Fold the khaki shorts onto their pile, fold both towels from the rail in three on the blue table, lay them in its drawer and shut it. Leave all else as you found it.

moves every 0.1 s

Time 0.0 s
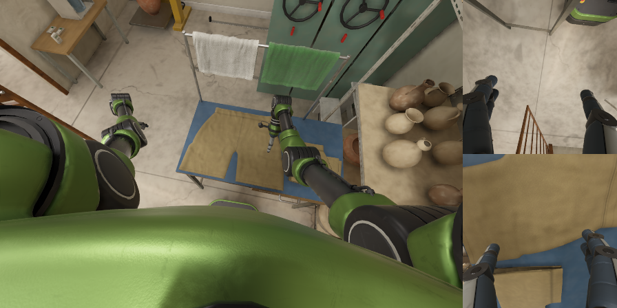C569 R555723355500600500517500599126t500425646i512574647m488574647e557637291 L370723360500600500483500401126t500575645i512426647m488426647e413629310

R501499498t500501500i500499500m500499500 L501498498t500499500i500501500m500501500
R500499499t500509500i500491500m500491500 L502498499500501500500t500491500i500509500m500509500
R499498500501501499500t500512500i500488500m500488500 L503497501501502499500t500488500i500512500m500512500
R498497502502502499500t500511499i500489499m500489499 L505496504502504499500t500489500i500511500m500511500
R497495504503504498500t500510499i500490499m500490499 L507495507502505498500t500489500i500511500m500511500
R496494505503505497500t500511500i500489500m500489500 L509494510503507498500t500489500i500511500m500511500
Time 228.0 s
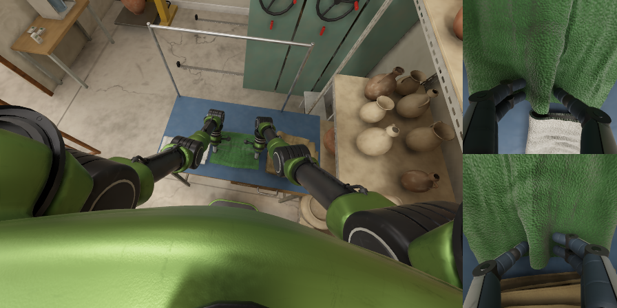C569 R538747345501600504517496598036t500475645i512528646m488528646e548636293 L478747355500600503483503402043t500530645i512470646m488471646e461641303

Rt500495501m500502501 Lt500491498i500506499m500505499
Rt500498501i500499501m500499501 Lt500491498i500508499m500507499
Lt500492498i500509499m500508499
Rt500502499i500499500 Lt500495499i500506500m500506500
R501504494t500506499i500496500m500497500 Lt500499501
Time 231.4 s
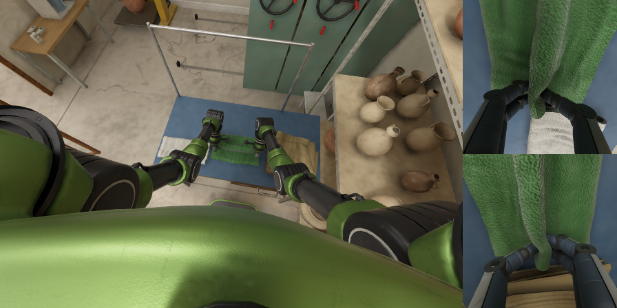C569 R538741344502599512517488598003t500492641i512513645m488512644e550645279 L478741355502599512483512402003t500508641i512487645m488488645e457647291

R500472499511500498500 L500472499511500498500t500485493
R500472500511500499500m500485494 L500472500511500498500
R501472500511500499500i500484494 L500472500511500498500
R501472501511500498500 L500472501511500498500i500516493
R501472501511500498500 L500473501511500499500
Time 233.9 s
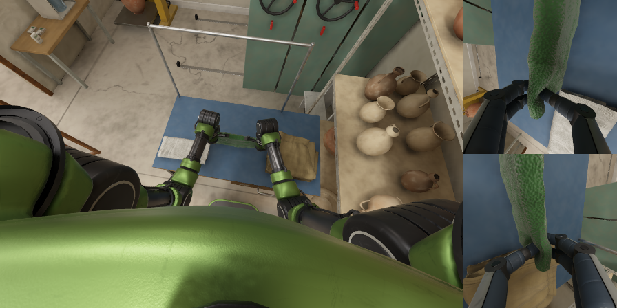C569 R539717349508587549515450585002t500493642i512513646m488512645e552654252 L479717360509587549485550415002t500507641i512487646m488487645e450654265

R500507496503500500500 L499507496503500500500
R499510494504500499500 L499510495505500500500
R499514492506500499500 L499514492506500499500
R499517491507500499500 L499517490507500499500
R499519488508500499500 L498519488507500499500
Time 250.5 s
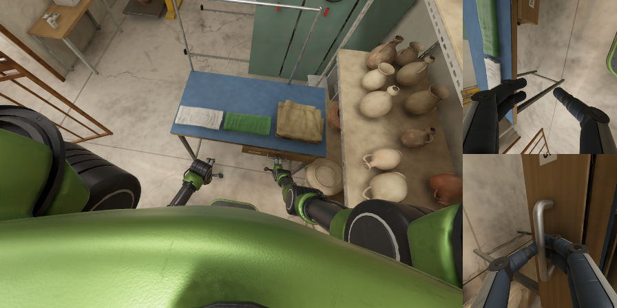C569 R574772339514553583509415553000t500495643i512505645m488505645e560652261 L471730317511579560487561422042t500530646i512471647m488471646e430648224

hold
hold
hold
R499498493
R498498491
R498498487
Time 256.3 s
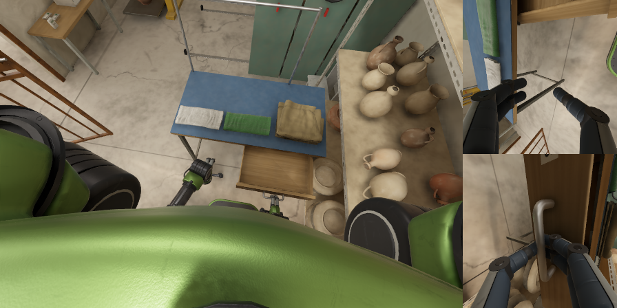C569 R563772278514559580510419558000t500496643i512504645m488504645e547649204 L472730317511579560487561422042t500530646i512471647m488471646e430648224

R497497486e491496493
Re492497494
hold
hold
hold
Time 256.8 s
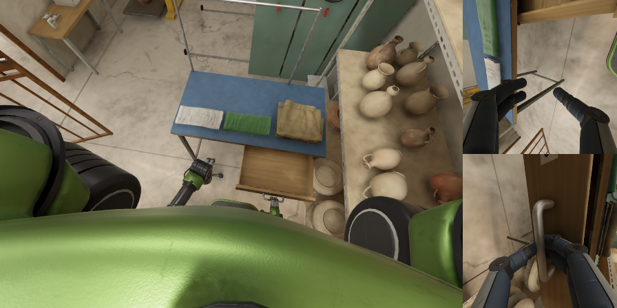C569 R562772276514559580510419558000t500495643i512504645m488504645e545648204 L472730317511579560487561422042t500530646i512471647m488471646e430648224

Rt500514492i500489494m500489494
Rt500505498i500496498m500496498
Rt500499500i500501500m500501500
R499498495t500498500i500502500m500502500
hold
Rt500500499i500500499m500500499
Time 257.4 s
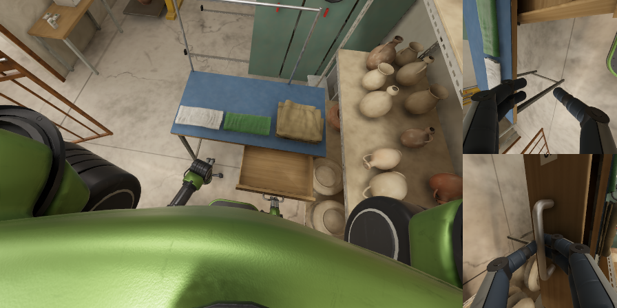C569 R562772275514559580510419558000t500492644i512507646m488507646e545648204 L472730317511579560487561422042t500530646i512471647m488471646e430648225

Rt500498499i500502499m500502499
R499499497t500495500i500504499m500504499
Rt500493501i500506500m500506500
R499498497499500500500t500492501i500508500m500508500
R499498497t500493501i500509500m500508500e495498497
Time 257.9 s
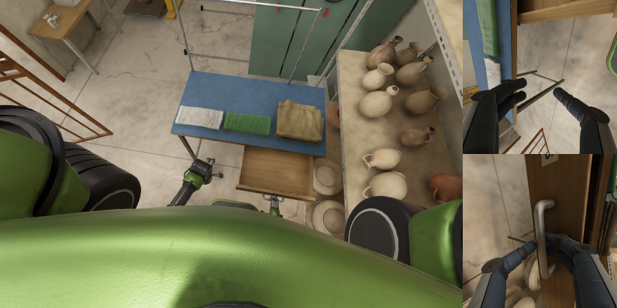C569 R562772275514559580510419558013t500485644i512515646m488515646e545648203 L472730317511579560487561422042t500530646i512471647m488471646e430648225

R500497497498500500500t500495501
R500497497498500500500t500495501i500504501m500504501
R500497497497500500500i500501501
R499498497t500497500i500501500
R499498496497500501500m500501500
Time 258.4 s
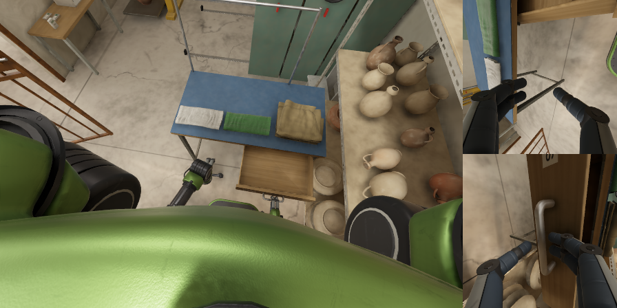C569 R562771273514561578510421560026t500478646i512521647m488521647e544647202 L472730317511579560487561422042t500530646i512471647m488471646e430648225

R499498495496500501500t500498500i500502500m500502500
R499496494495500501500
R499494494494500501500m500501500
R499492494493500501500
R499490495493500501500
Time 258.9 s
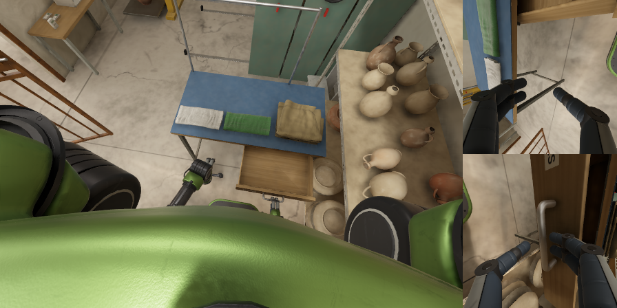C569 R562769271513567574512425566030t500476645i512523646m488523647e544646199 L472730317511579560487561422042t500530646i512471647m488471646e430648225

R500486496492500501500
R500483497492500501500t500499500m500501500
R500480497492500501500
R500478499492500501500t500499500i500501500
R500476501492500501500t500499500 L500500501
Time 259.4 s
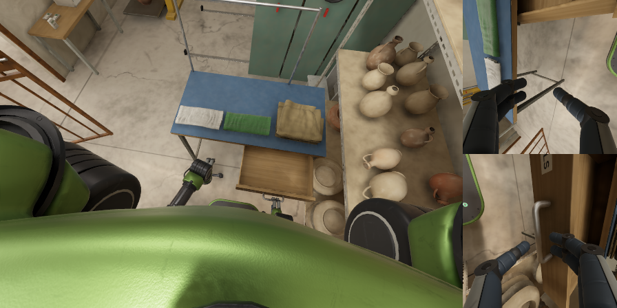C569 R561763270512574566513433573031t500475646i512523646m488524647e545643193 L472730317511579561487561422042t500530646i512471647m488471646e430648225

R500474504491500502500t500499500i500502500m500501500 L500500502499500500500
R499472508491500502500t500499500 L501500505498500500500
R499470512491500502500t500498500m500502500 L501500507497500500500t500501500i500499500m500499500
R498469516491500501500t500499500i500501500 L502501510496500501500
R498469520491500501500t500499500i500501500 L502501511496500501500
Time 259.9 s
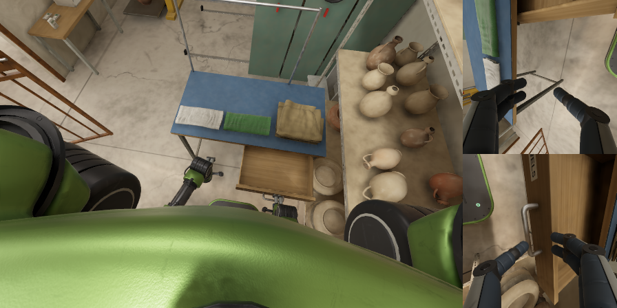C569 R561753272510582557514443581035t500473646i512525647m488525647e547642190 L472730319511580558487559421043t500531646i512471647m488471646e432649227

R497472522491500501500t500499500i500501500 L502501514495500501500
R496475524492500502500i500502500m500501500 L502501515495500501500m500499500
R494478527492500502500t500499500 L502502516494500501500
R491479530493500501500t500499500m500502500 L503502516493500501500
R487481534493500501500t500499500 L503501517493500501500
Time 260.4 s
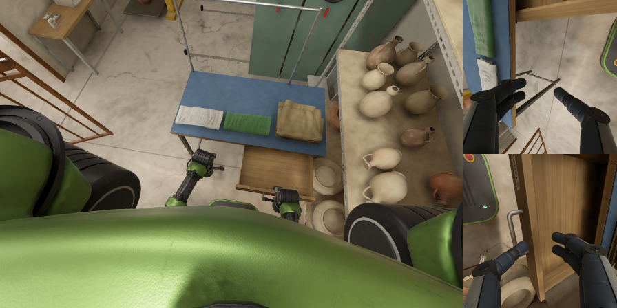C569 R559743282508588547515452587038t500472646i512527647m488527647e552645195 L473731325509585553486553417044t500531646i512470647m488470646e437652234

R484482538494500501500t500498500i500501500 L503501517493500501500t500501500i500499500
R482484541494500501500 L503501517494500501500
R480485542494500501500i500502500m500501500 L502501517494500501500m500499500
R479487543494500501500t500499500 L502501516494500501500i500499500
R479489543494500501500t500499500m500502500 L502501516494500501500
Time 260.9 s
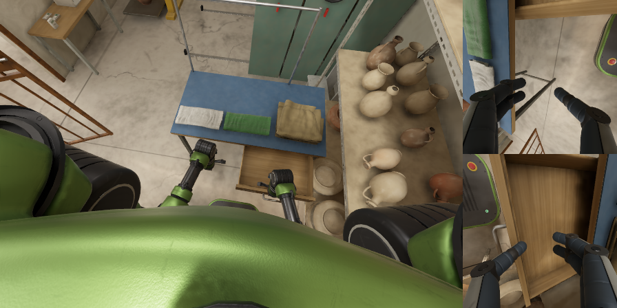C569 R553737297507592540516460590041t500470646i512529647m488528647e557651209 L474732331508589545485546412045t500532646i512470647m488469646e441654243

R480491542494500501500 L502501516494500501500
R482493541495499501500t500499500i500501500 L502501516494500502500t500501500i500499500m500499500
R482495540496499501500t500499500 L502501516494500502500
R482495540496500501500t500498500i500502500m500501500 L503501516494500501500t500501500i500499500
R482496539496500501500 L503501516493500501500
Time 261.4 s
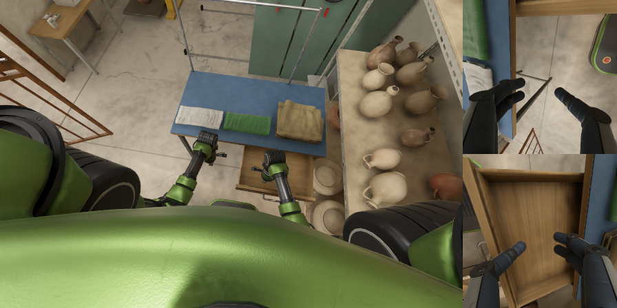C569 R546734313506594533516466593044t500469646i512530647m488530647e556654228 L475732337506592538484538409047t500532646i512469647m488468646e445655253

R482496540497500501500m500502500 L503501516493500501500
R483497539497500501500t500499500i500501500 L502501515494500501500
R484497537497500501500t500499500i500501500m500502500 L502500513495500501500t500501500i500499500m500499500
R486498533497500501500t500499500i500501500 L501500511496500501500
R488498527t500498500i500502500 L501500509496500501500t500501500i500499500
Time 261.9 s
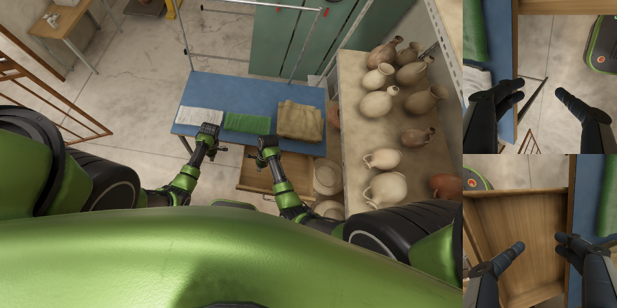C569 R539733328505596529516471594047t500467646i512532647m488532647e554654245 L476733342505595530484530406048t500533646i512468647m488468646e449655262

R491498521498500500500m500501500 L501500506m500499500
R493498515t500499500 L501500505498500500500
hold
hold
hold
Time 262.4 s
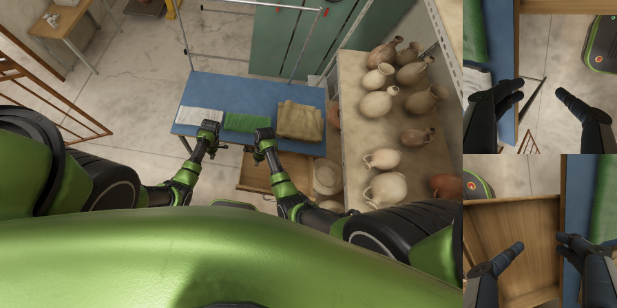C569 R537733334505596527516473595050t500466646i512533647m488533647e552653253 L476733344505596527484528405049t500534646i512467647m488467646e450654266

hold
hold
R500500500 B506499500
B517496500
B530493500
B540490500
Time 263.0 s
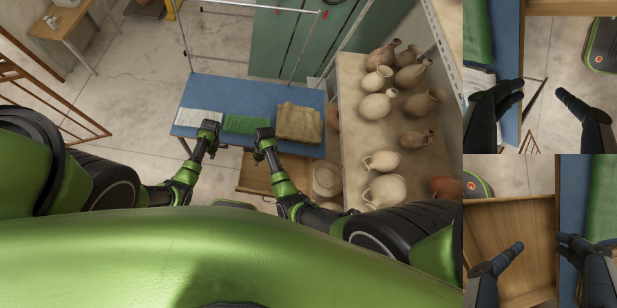C569 R537733336505596528516472595050t500466646i512533647m488533647e553653256 L477733346505596528484528405049t500534646i512467647m488467646e451654269

B548488500
B553487500
B554487499
R500499498 B551488499
B545489500
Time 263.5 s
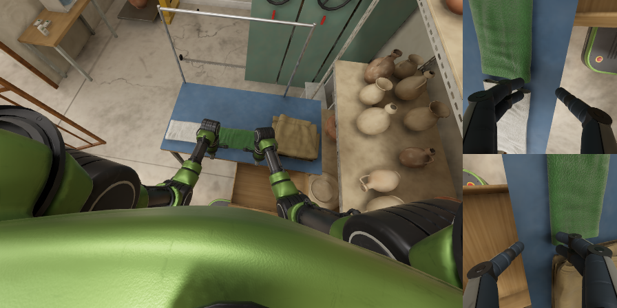C569 R536734333505596527516473595050t500466646i512533647m488533647e551653252 L476733344505596527484527405049t500534646i512467647m488467646e449654265

B537491500
B526494500
B514497500
hold
hold
